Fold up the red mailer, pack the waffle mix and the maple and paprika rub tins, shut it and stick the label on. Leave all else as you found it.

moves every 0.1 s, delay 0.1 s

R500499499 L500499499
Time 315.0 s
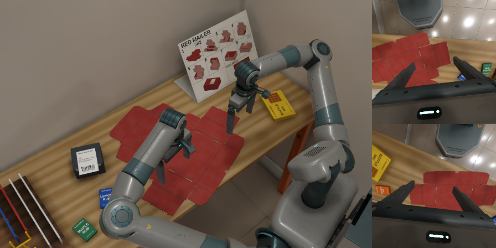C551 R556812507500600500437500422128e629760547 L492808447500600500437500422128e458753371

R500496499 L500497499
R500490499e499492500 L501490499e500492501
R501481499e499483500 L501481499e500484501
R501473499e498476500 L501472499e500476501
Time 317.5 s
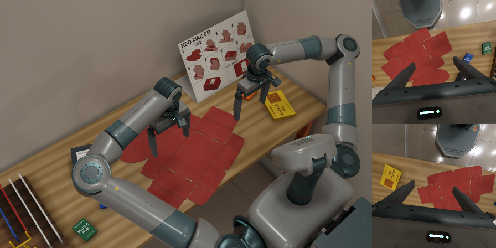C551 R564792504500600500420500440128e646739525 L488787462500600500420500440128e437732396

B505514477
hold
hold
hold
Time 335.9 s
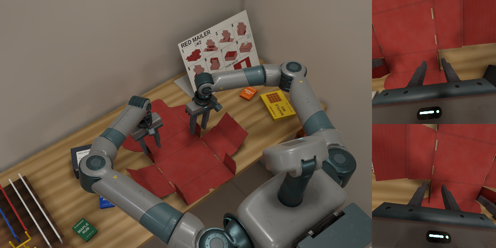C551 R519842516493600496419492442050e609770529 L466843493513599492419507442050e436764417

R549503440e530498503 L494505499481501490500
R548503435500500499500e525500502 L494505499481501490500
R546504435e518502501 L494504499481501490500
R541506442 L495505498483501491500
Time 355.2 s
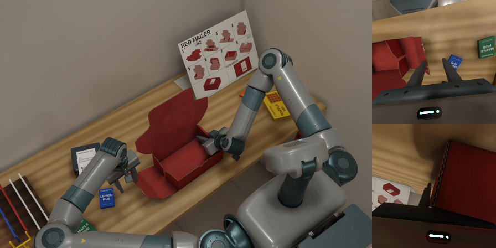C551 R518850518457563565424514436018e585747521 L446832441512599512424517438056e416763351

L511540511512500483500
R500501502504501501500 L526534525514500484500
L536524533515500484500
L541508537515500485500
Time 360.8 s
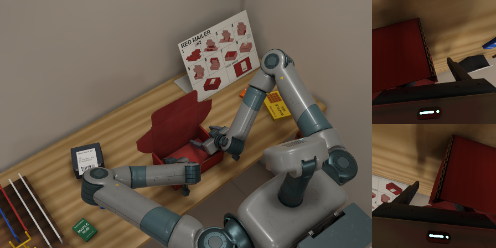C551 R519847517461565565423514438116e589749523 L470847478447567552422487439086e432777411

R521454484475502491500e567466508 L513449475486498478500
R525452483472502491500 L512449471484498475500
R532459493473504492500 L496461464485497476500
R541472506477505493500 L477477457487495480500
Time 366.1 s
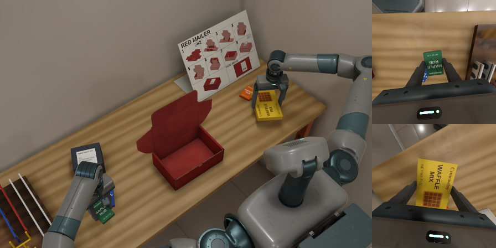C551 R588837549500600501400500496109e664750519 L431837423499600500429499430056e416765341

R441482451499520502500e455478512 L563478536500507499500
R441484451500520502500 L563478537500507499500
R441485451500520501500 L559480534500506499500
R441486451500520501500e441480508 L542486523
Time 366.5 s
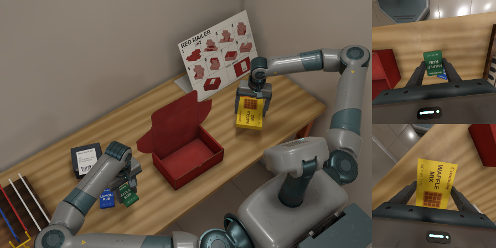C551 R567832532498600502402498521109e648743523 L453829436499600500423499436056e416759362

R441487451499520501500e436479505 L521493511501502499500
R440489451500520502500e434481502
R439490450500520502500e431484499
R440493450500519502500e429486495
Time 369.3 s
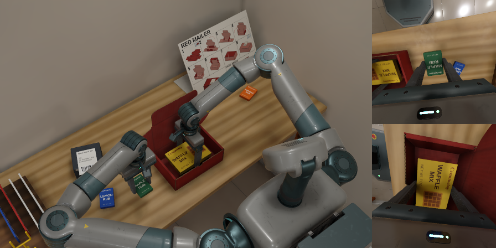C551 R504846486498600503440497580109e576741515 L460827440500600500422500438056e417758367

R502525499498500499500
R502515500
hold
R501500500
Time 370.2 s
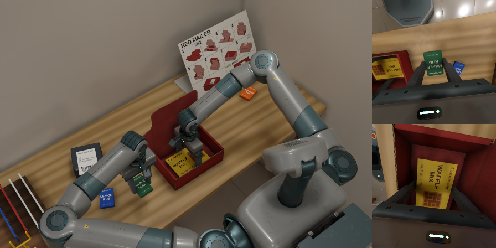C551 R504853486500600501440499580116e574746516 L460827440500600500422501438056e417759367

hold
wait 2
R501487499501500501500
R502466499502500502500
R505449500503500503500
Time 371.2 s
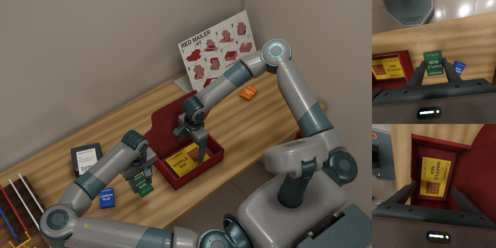C551 R510831488496600506439493579116e586731516 L464827444500600501422501438056e418758373

R562488535499496499500e566494517 L557501559499502501500e524493584
R565495541499496499500e571503517 L559501561e530496582
R563498544499495499500e571509515 L558500559501501500500e535498576
R559501549499495499500e569514511 L553506553501501500500e535503568
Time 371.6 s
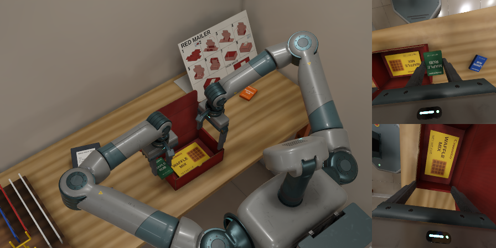C551 R532828502496600504435494576116e611730521 L484828465499600499421499439056e428756402

R555503554499495498500e565517508 L544515545e531510557
R551507558500495498500e557520505 L530529533e522519540
R546508561500495498500e549520503 L516540520e513526523
R542509564500495498500e541521502 L506544508e505529511
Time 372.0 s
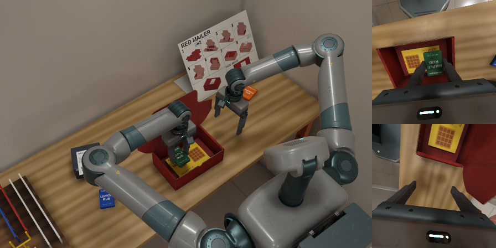C551 R550830523497600503430496572116e633736524 L496836479499600499420499440056e437760419

R538509566500495499500e532520501 L501539502e501526504
R535510567500495499500e522519502 L499528499e501519500
R532511569500494499500e512519503
R530510570500494498500e504518504 L500504499
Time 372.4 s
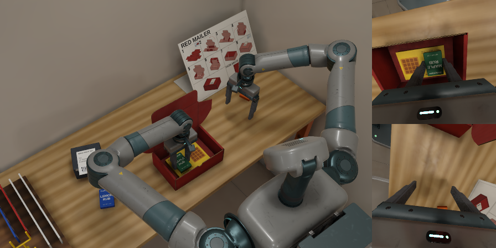C551 R563834547498600501426498567116e644743524 L497848479499600500420499440056e438767420

R528509571500494499500e497518505
R526508572500494499500e489517506
R525506573501494499500
R521512564501495499500
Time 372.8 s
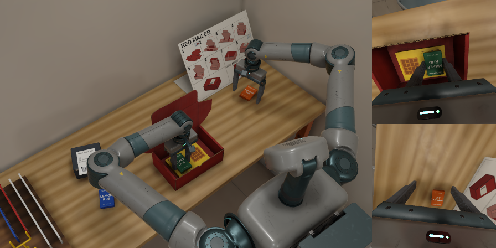C551 R574837573499600499421500561116e643749526 L497848479499600500420499440056e438767420

R515524547501496499500
R508528528
R502519513
hold
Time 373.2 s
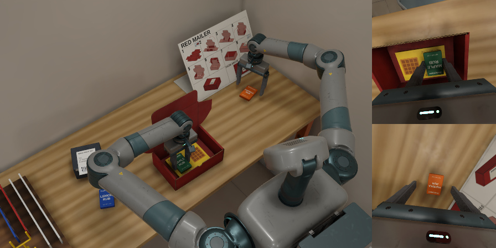C551 R578846586500600499419500558116e637756528 L497848480500600500420500440056e438767420

hold
hold
hold
hold
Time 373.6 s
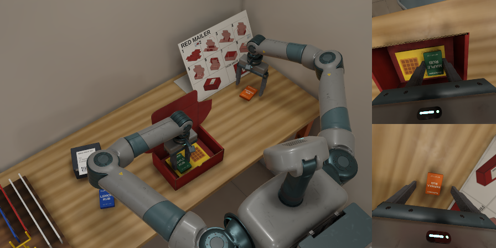C551 R578846586500600500419500558116e637756528 L497848479499600500420499440056e438767420

L499499499
R499498497
hold
L499499499
hold
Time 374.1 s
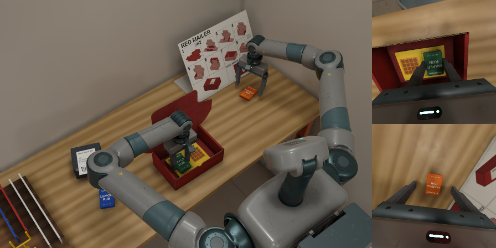C551 R578846586500600500419500558116e637756528 L497848480499600500420499440056e438767420

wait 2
R500506499500500500460 L500500498500500499512
R500514500500501500460
R500520500500501500461
R500520500 L500496499
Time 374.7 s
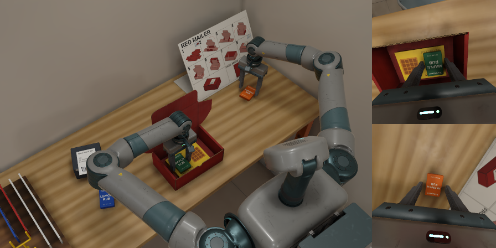C551 R578850586500600500419500559076e636759528 L497848479500600500420500440068e437768419

R500513499 L500480498
L501462497
L501450497
L502449497
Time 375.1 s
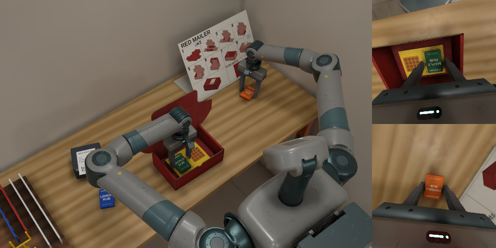C551 R578854586500600500419500559065e636761528 L497838479500600500420500440068e437762418

L501464497
R500499499
hold
L500499499
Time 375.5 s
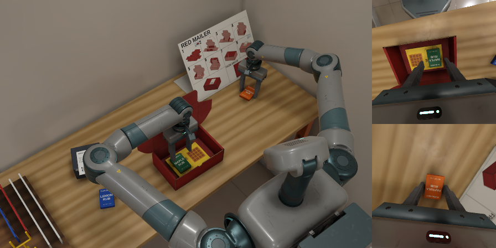C551 R578854586500600500419500559065e636761528 L497829479500600500420500440068e437757418

hold
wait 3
R501498499
hold
hold
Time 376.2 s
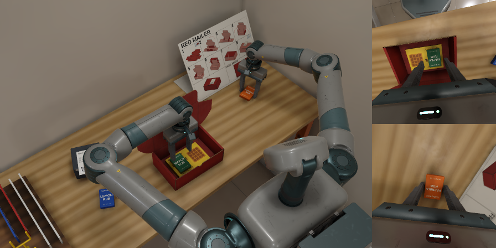C551 R578854586500600500419500559065e636761528 L497829479500600500420500440068e437757418

hold
R500498498500501500496
hold
R500499498500500500496
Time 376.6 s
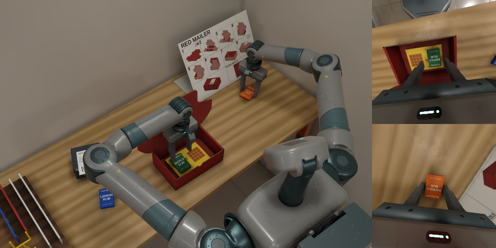C551 R578854586500600500420500560061e636761528 L497829479500600500420500440068e437757418

hold
R499499499501500500496
hold
R500498499500500500496
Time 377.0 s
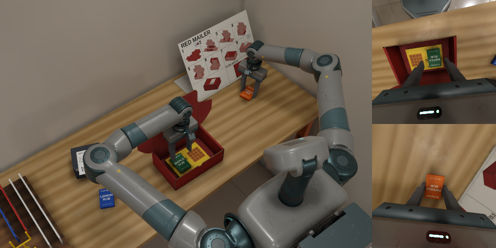C551 R578854586500600500420500560056e636761528 L497829479500600500420500440068e437757418

hold
R500496498 L496498496501500501500e499497498
R499483497 L480495485503500503500e487493480
R497468492501498500500 L462490472506500504500e475490459
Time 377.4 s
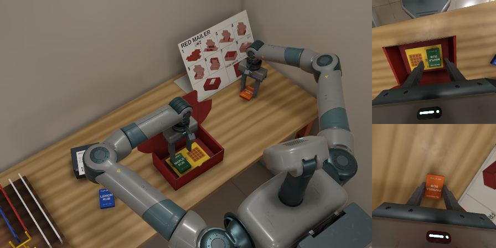C551 R578853586500600500420500559055e636760528 L495829478499600501420500440068e436756416

R488462478501491500500 L449487463507500505500
R479465461500484499500e503477496 L445486459508500506500
R471473446500477499500e502479496 L444487459508500506500
R467478437499474499500e498482497 L444487461508500506500
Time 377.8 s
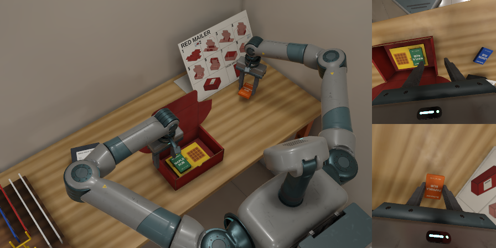C551 R572841575500600501411500545055e639752527 L477824464492599511420500440068e425753394

R465481432499473500500e497484497 L444487461507500506500
R464481430499473500500e490484498 L448487462507500506500
R464483429499473500500e485485499 L464490473
R463484429499473500500e479487500 L482495486
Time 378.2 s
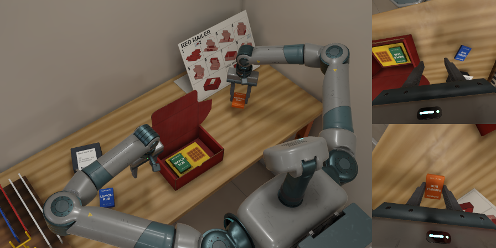C551 R559835551500600501401500514055e638745526 L458820452486597520420501440068e418754370

R462486430499473500500e473487500 L495498496500500501500
R461488432499474500500e467487500 L500500500
R460489432499475500500e460487499
R457489432499476500500e453488498
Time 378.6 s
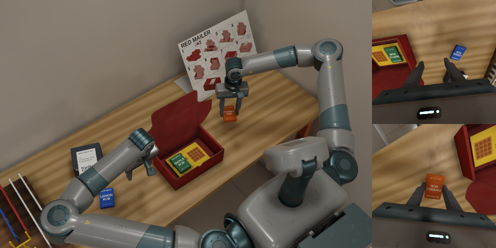C551 R545830528500600501402500482055e627740525 L457820451486597519420500440068e418754369

R455491433499476500500e448492497
R452493436499477500500e441492494
R450496440499478501500
R449499444499480501500
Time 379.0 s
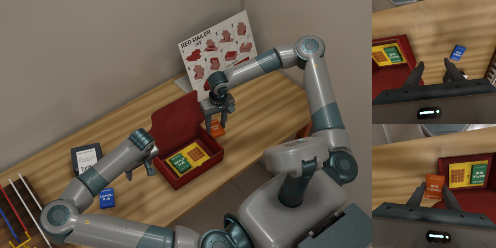C551 R528828505501600501411501455055e607736523 L457820451486597519420500440068e418753369

R456510454499484501500
R465523466500488500500
R478535482500493501500e466521496
R489542492e478525500
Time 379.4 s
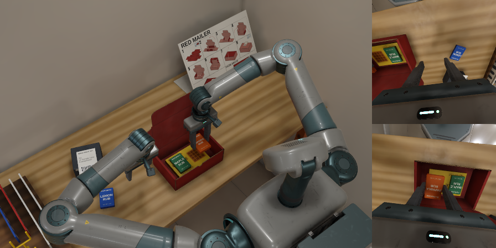C551 R514835492501600500420501440055e589741520 L457820451486597519420500440068e418754369

R497540498e488523502
R500533500e493521503
R501519500
R501508500
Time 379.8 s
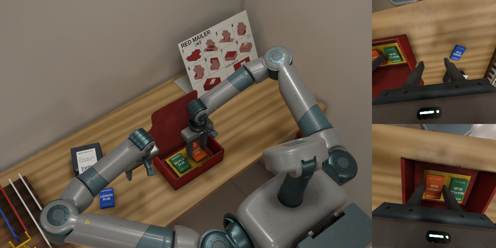C551 R513847491500600500420500440055e586747521 L457820451486597519420500440068e418753369

hold
hold
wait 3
R502499501 L502498500
L503498501
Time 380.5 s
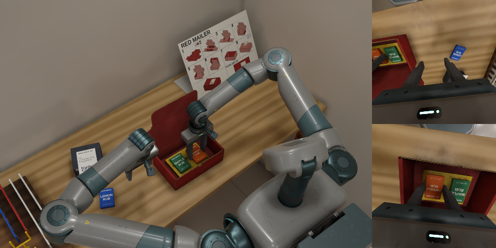C551 R513848491500600500420500440055e586748521 L457820451486597519420500440068e418753369

hold
L502499500
hold
hold
R501499500500500500513
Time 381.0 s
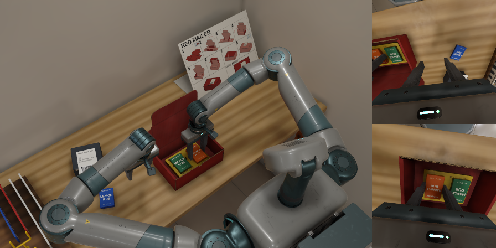C551 R513848492500600500420500440055e586748521 L457820451486597519420500440068e418753369

hold
hold
hold
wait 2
R498492499502500501500
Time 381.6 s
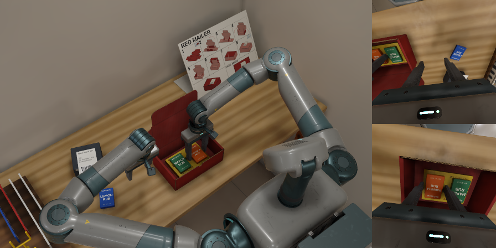C551 R513848492500600500420500440068e586748521 L457820451486597519420500440068e418753369

R491478497505500503500
R478473501511500509500
R463480508520500515500
R455492519523500518500
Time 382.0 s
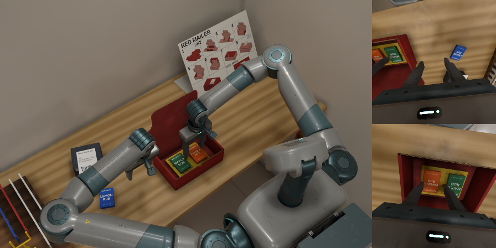C551 R506841493491599512420500440068e583742519 L457820451486597519420500440068e418753369

R453498530521500516500
R457500539515500512500e482505493 L496497513501503501500
R461500545e487508496 L488493535503510502500
R464499548 L481489554505515503500
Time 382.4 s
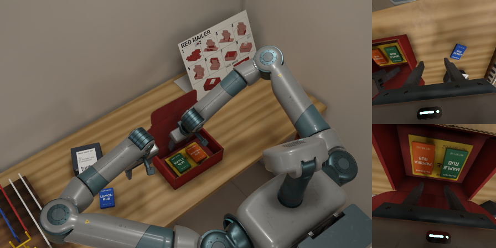C551 R490841505477592532420500440068e576742515 L456819456486597521418500443068e418753371

R465499549 L476488563507518503500
R465499549 L475488565507519503500
R465499548 L475487565508519503500e505503525
R468496544 L475486566508519503500e507502529
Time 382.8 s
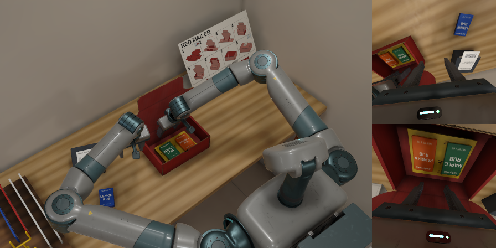C551 R477841522477592532420500440068e571747515 L447815478489594531407501463068e420755380

R474493539 L475486566508518503500e508503530
R489482523 L476488563507516503500
R510468500 L477490558506513503500
R530458494501496501500 L483493544504508502500
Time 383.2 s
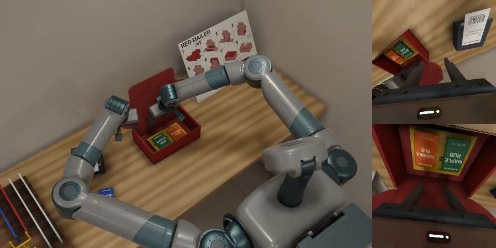C551 R472836531476592532420500440068e570747514 L438812501494592540401501483068e423756391

R545458504501490501500 L491495525503504502500
R554463522501484501500e568481523
R560468533500480501500e575488523
R560470540500477500500
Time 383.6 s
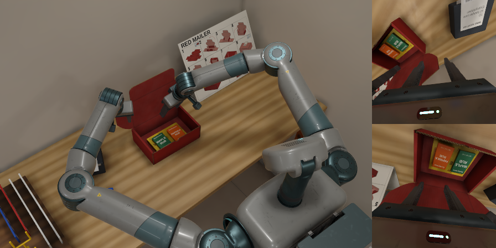C551 R489822536470591529431500428068e592738521 L435811507494591542401500487068e424756395

R557470544500476500500
R543472547500477500500
R522476548500480501500
R505484539500486501500
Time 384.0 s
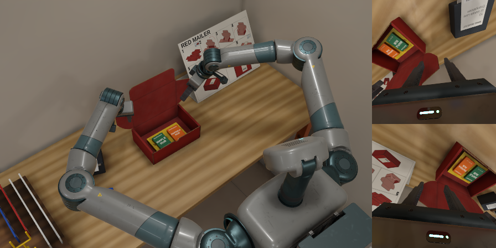C551 R505812553463591519453499412068e613740525 L435810507494590542401500486068e424756395

R498492522501492500500
R498497508
hold
hold
